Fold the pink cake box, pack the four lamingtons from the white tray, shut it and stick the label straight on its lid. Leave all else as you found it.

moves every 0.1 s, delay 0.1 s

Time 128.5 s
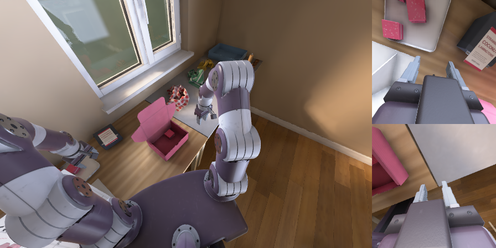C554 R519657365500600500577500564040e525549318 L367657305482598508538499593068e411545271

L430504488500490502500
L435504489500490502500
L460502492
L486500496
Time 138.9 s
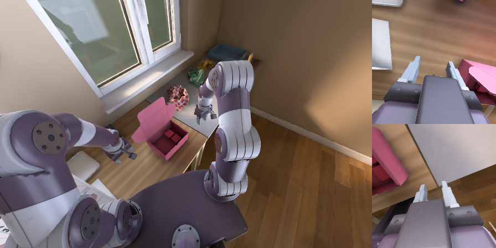C554 R519657365500600500577500564040e525549318 L411655311485598512559499580068e432541268

L433497504500495502500
L432497501500495502500
L433498497500496502500
L434499488500497502500
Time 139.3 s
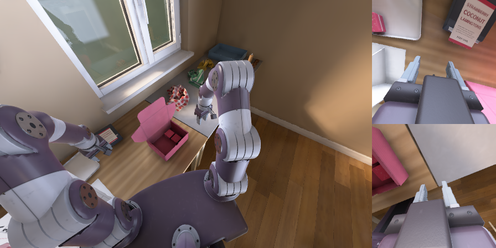C554 R519657365500600500577500564040e525549318 L383655313484598511554499584068e418544272

L435499480500497501500
L436500476
L438502474500498502500
L438504472500498502500
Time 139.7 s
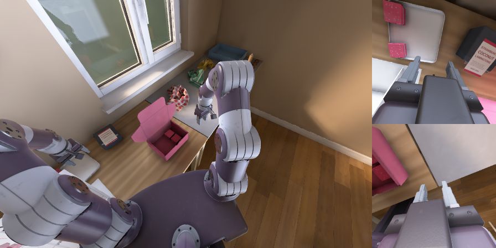C554 R519657365500600500577500564040e525549318 L355655306484598510551499586068e403549270

L439506471
L439507469
L444507471500499501500
L465504481
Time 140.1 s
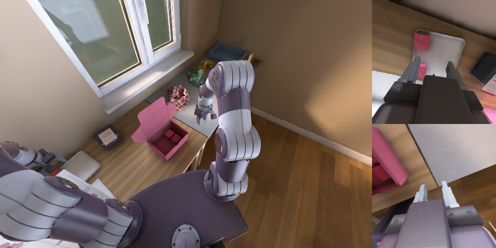C554 R519657365500600500577500564040e525549318 L329658294483598510550500587068e388558266

L488500492
L499498498
hold
hold
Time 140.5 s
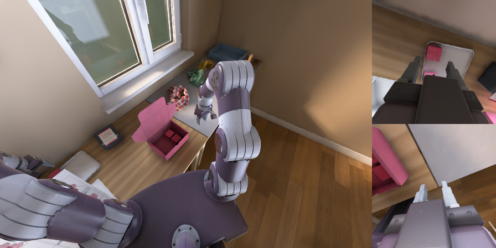C554 R519657365500600500577500564040e525549318 L320659290483598510549500587068e383563264

hold
hold
hold
L502498501
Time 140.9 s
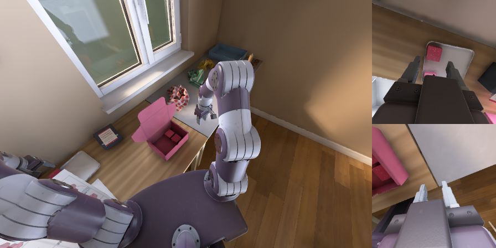C554 R519657365500600500577500564040e525549318 L320659289482598510549500587068e383563264

hold
hold
hold
L497517502500502501500
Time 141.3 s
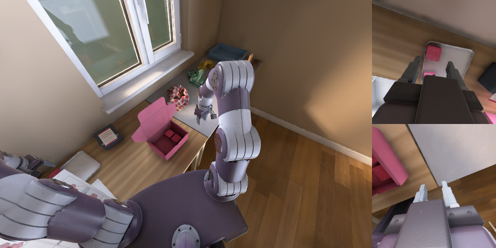C554 R519657365500600500577500564040e525549318 L320659290482598510549500587068e383563264

L493536505500503501500
L494545504500502500500
L497542502501501500497
L501528500501501501496
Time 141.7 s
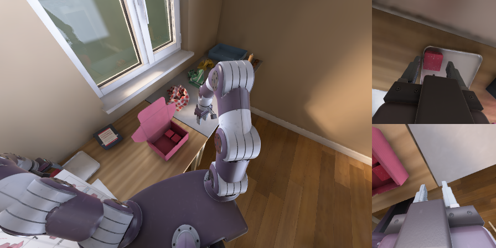C554 R519657365500600500577500564040e526549318 L318674291483598510552500586068e378572266

L502514499
L502504499500500500497
L501500500
hold
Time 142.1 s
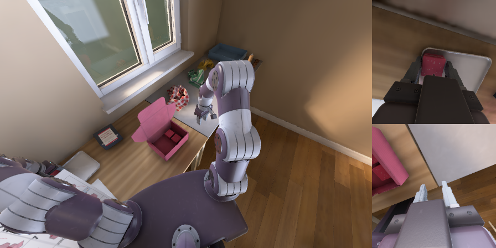C554 R519657365500600500577500564040e525549318 L318680292483598511552500585061e375577267

L501499500500500501497
hold
L501498499500500500497
hold
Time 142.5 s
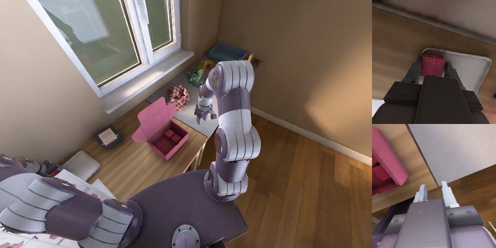C554 R519657365500600500577500564040e525549318 L318680292482598511552500585055e376577267

L501499499500500500497
L501499500
L501499500500500500497
hold
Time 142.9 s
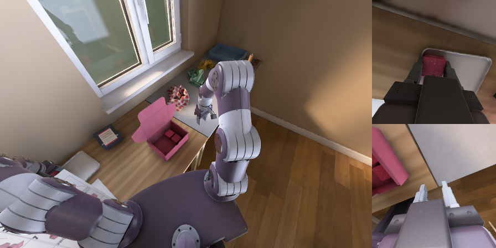C554 R519657365500600500577500564040e525549318 L318680292482598511552500585049e375577267

hold
hold
L503472501
L507448505
L518447514
